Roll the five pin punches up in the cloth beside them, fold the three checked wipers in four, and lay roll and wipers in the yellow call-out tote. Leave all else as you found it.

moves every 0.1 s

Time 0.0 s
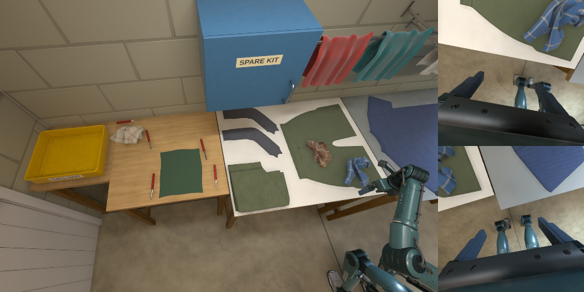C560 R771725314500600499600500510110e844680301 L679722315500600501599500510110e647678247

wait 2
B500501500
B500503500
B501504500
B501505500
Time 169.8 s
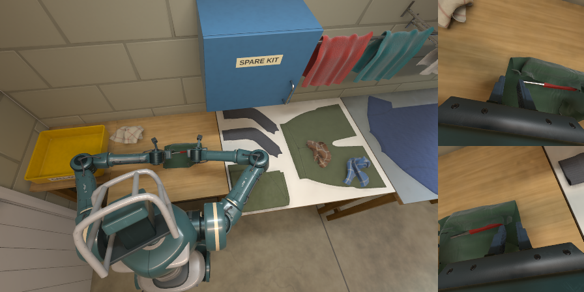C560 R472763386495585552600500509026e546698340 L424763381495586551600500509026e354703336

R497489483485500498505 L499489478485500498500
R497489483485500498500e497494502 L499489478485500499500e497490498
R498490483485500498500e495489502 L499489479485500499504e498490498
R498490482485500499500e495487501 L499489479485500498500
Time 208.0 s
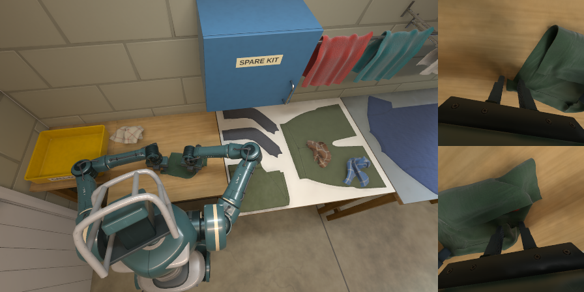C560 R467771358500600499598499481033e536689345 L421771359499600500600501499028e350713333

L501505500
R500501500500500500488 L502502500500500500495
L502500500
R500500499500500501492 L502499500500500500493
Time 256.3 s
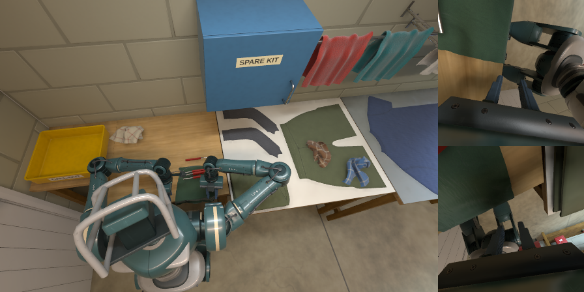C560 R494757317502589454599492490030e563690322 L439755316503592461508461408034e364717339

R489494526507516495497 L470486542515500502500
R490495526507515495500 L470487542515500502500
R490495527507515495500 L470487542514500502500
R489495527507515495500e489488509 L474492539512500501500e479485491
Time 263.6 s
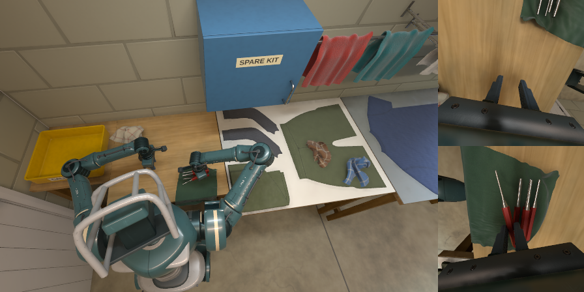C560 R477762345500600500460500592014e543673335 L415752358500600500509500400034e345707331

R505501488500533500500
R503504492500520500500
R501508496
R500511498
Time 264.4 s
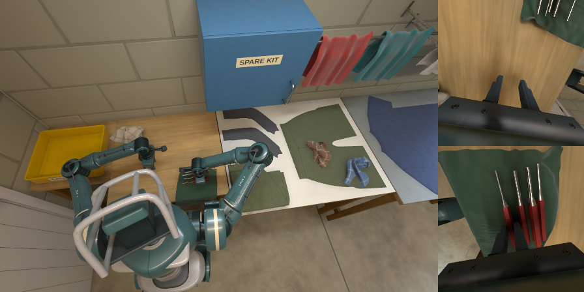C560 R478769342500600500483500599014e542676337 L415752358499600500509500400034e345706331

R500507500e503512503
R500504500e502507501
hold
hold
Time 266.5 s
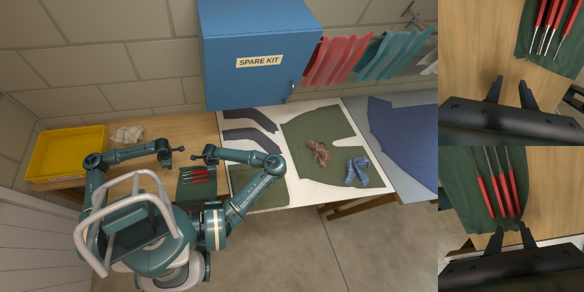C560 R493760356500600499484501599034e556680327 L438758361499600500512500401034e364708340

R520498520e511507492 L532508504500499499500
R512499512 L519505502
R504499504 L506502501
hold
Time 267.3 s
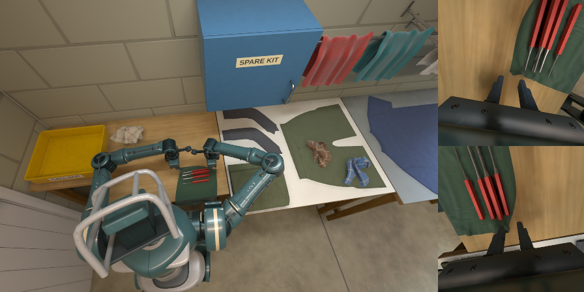C560 R489760363497600499485501599026e555682329 L446760362503600501513500401030e371710342

R466503511500502505496 L505503501501500496497
R466503510499501505500 L505503500500500495500
R468505509499501504500 L505506500500500495500
R478514504500501503500 L505516501
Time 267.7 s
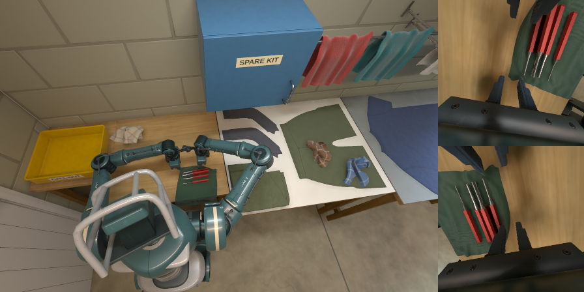C560 R475763367491600498487501599022e545683337 L448763362510599501513500401028e370713341

R489521500e489506509 L504524501
R496519499 L503521500
R499513499 L501512500
R500511499 L500508500
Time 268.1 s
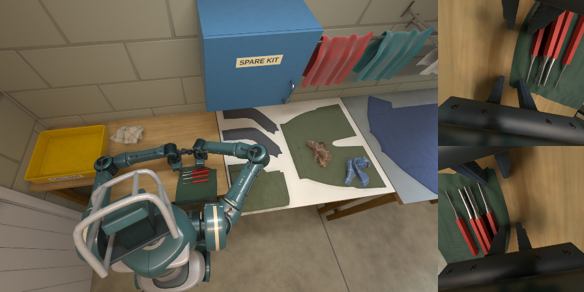C560 R473770367490599498487500599022e542685340 L449771362510599501513500401028e371717341

R500510499 L500507500
L500505500
hold
hold
R501501499500500500497 L500502499500500500495
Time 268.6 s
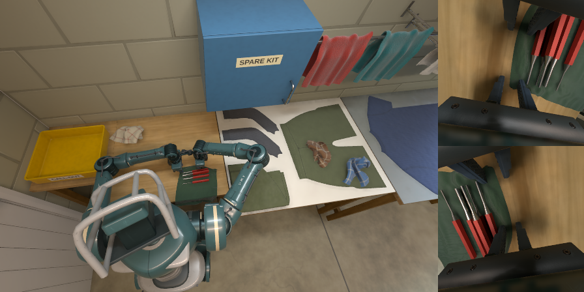C560 R473772366490599498487500599022e542686341 L449772362510599501513500401028e371718340

R501501498500500500493 L500502498500500500490
L500502498
R500501499500500500496 L500502498500500500495
R500501498
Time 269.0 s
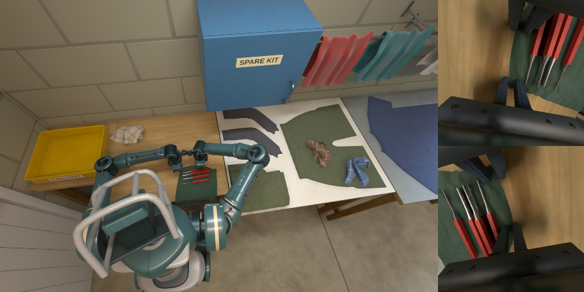C560 R473772366490599498487500599011e542686340 L449772361510599501513500401014e371718340

R500501498500500500497 L500502498500500500496
L500502497
R501502498500500500497 L500502497500500500497
L500502497
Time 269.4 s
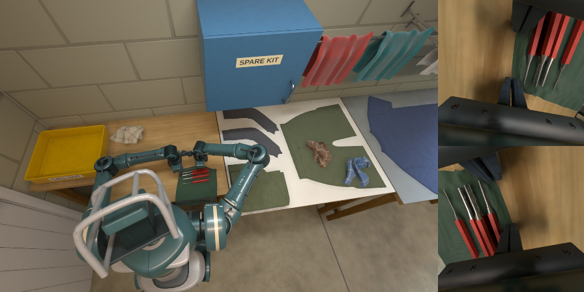C560 R473772365490599499487500599000e543686340 L449772360510599501512500401003e371718340

R500502499500500500507 L499502498500500500505
hold
hold
R501502499499500500495 L500502499500500500495
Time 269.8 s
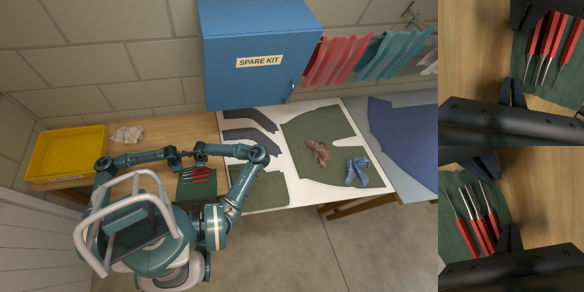C560 R473772365490599499487500599004e543686340 L449772360510599501512500401005e370718340

hold
hold
hold
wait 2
R503499500
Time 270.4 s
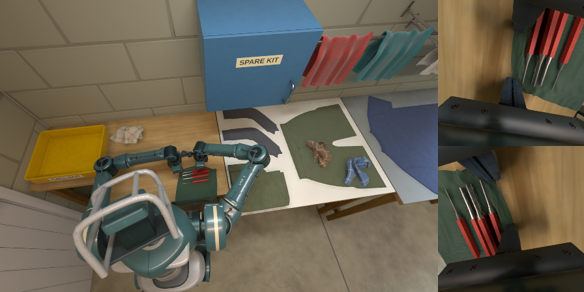C560 R473772364490599498487501599000e543686340 L449772360511599502512500401002e370718340

R505497500
R505497498
R503498496
R501500494
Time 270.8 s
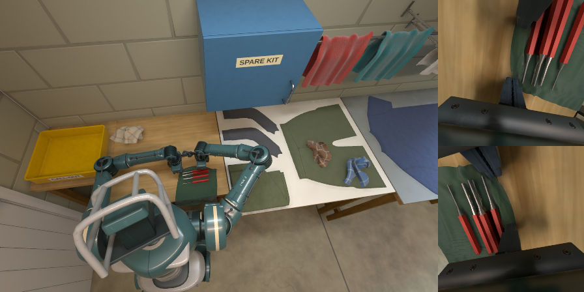C560 R475771364490599498487501599000e545686339 L449772360511599502512500401002e370718340

R500500494
R501500494
R501500494
R501500493
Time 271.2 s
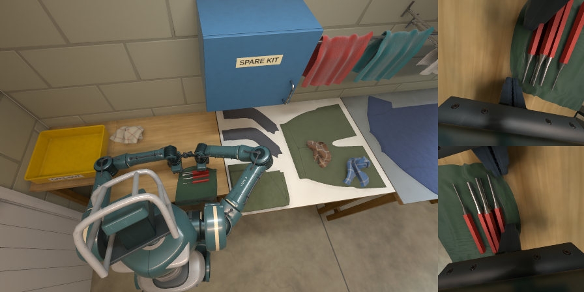C560 R475771361490599498487501599000e546686338 L449772360511599502512500401002e370718340

R501500493
R501500494
R501500494
R501500493
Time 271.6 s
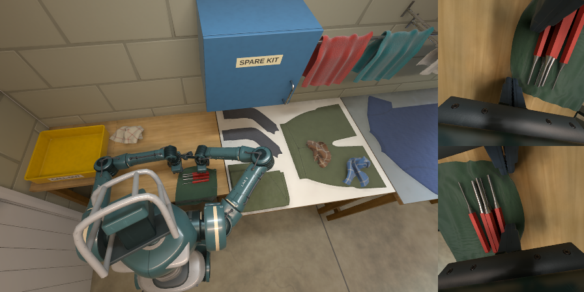C560 R476771358490599498487501599000e547685337 L449772360511599502512500401002e370718340

R501500494500500500510
R504495500
R508490506500500500519
R510488509
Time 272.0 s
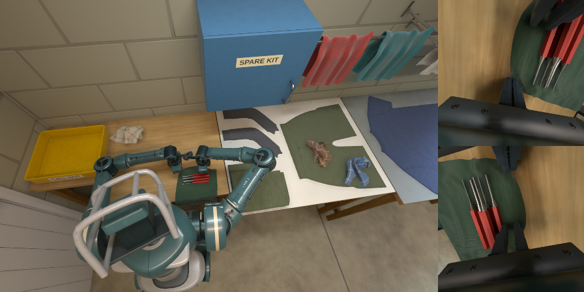C560 R478768358490599498487500599019e549685335 L449772360511599502512500401002e370718340

R509489509500500500510
R508492508
R507496507500500500509
R507498506
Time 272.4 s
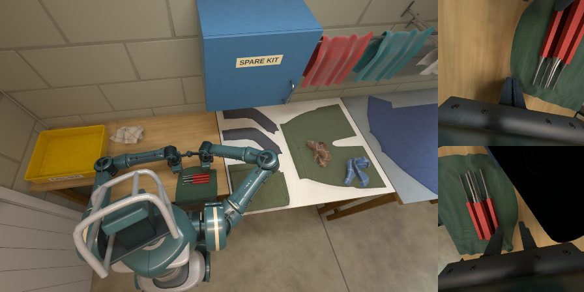C560 R481765361489599498487500599038e552684333 L449772360511599502512500401002e370718340

R507498505
hold
hold
hold
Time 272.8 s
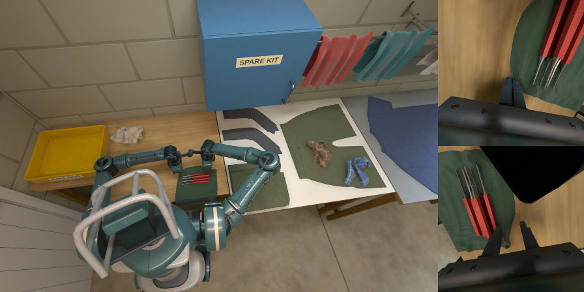C560 R483764362489599498487500599038e553684332 L449772360511599502512500401002e370718340

R497510500500500497500e489497508
R495520499501500494500
R496517499
R499509499500500499500
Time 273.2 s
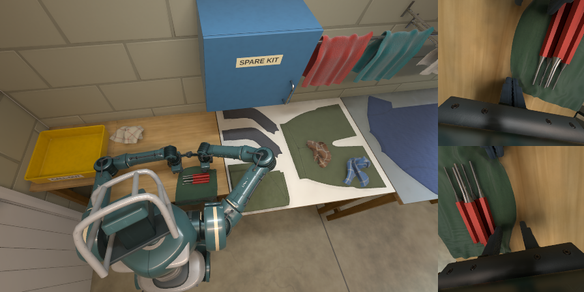C560 R482770362495600499487500599038e548684336 L449772360511599501512500401002e370718340

R500506500
R500505501
R500503501
R500501500500500500493
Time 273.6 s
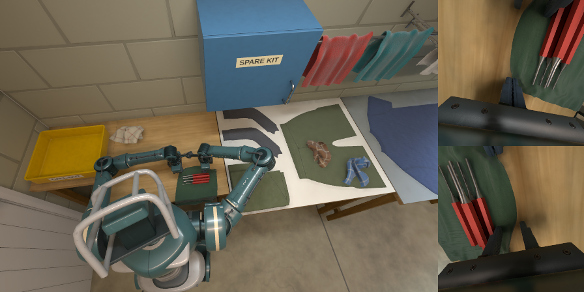C560 R482772362495600499487501599038e547685337 L449772360511599502512500401002e370718340

R500501499
R500501499500500500493
R500501499
R500501499500500500493
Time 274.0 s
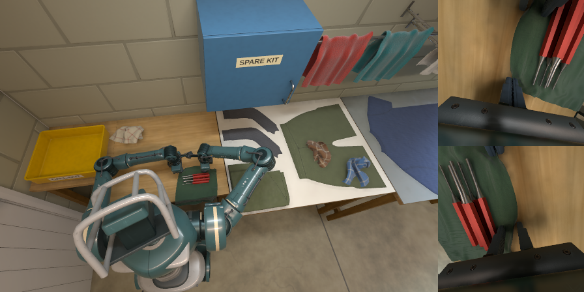C560 R482772362495600499487501599026e547685337 L449772360511599502512500401002e370718340

R500501498
R501501499500500500495
R501501499
R500501499500500500496
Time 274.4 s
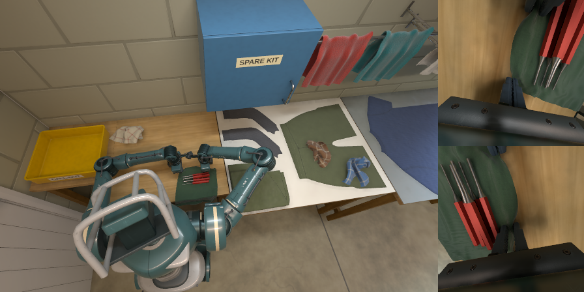C560 R482772361495600499487501599014e548685336 L449772360511599502512500401002e370718340

R500501499
R500501499500500500497
R500501498
hold
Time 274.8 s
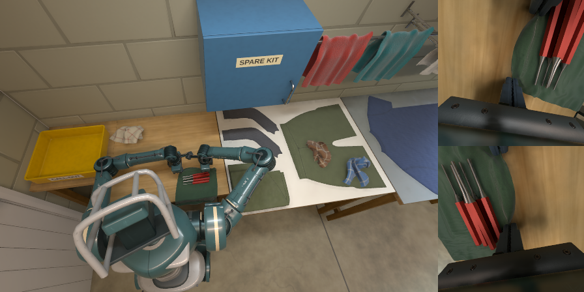C560 R482772360495600499487501599004e548685336 L449772360511599502512500401002e370718340

hold
R501501499500500500495
hold
R500501500
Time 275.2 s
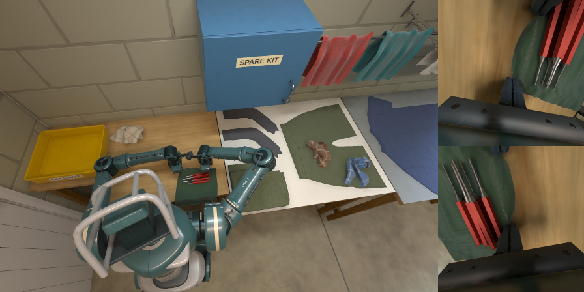C560 R482772360495600499487501599002e548685336 L449772360511599502512500401002e370718340

hold
hold
R500499502 L499500502
R499498504 L499499503
R496498506 L496499506
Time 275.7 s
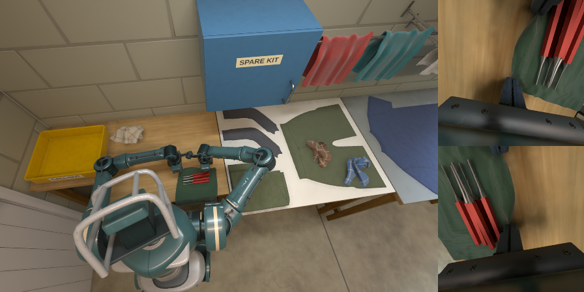C560 R482772361495600498487501599002e548685336 L449772360510599501512500401002e370718340

R492499508 L492499508
R491500509 L491500509
R490500509 L491500509
R488500511 L488500511
